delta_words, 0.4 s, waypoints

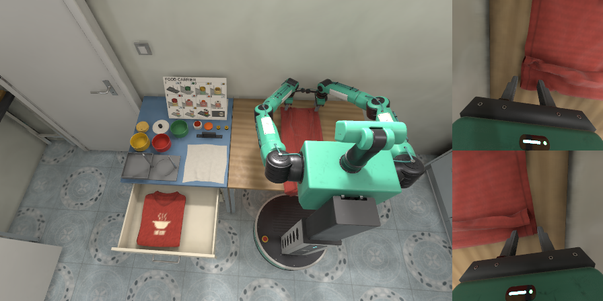R 565 1408 1043, 0 100 -2, 6 2 100, 42. L 357 1405 1058, 0 100 -3, -5 -3 -100, 42. Base. Camera 1625, -4 89 45, 100 5 0

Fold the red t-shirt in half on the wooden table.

R left 3 down 19 near 3 tipnear 2 L right 1 down 19 near 5 tipnear 2 cw 1 B500500500
